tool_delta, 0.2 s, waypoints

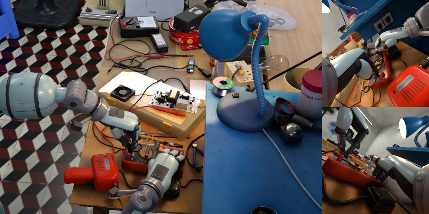R 81 993 983, 31 69 65, 34 -72 61, 0, tips 62 93 85, 23 62 118, 6 62 123, -13 58 118. L -24 969 1028, 24 97 1, -97 24 -1, 0, tips 4 -40 124, 17 -50 125, 7 -45 62, -11 -43 56. Camera 1029, 4 62 78, 100 -6 0

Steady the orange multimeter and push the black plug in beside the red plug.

R499497503501500500501i500500500m500498499r500498499 L498500503500500500500t514488498i501509497m500500501r500499500
